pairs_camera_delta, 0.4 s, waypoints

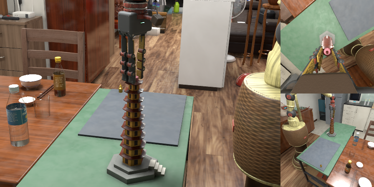R -17 -59 1032, -2 93 37, 66 -26 71, 35. Base. Camera 649, 2 -93 -37

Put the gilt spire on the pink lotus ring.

position x=+0 y=-23 z=-3 rotation rx=+0.0 ry=+0.0 rz=+0.1 grip=-1 | base forward=+0 left=+0 turn_left=+0.0
